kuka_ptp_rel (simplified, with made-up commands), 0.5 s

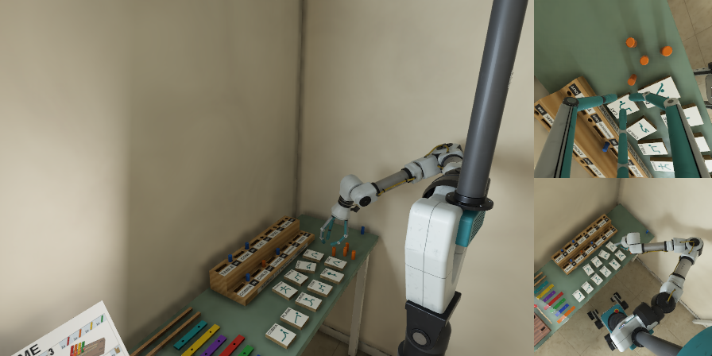R joints 90 73 -116 125 59 -57 -68, 520 -340 80, 29 4 -96, -61 78 -15, 27, tips 0 -20 199, 17 10 200, -17 10 200. Torso joints 392. Base. Camera -147 762 847, 64 -68 -35, -73 -68 0

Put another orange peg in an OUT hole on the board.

PTP_REL {A1 -0.84, A2 2.46, A3 -0.14, A4 0.64, A5 -0.76, A6 0.78, A7 -1.48}
GRIP(26.9)
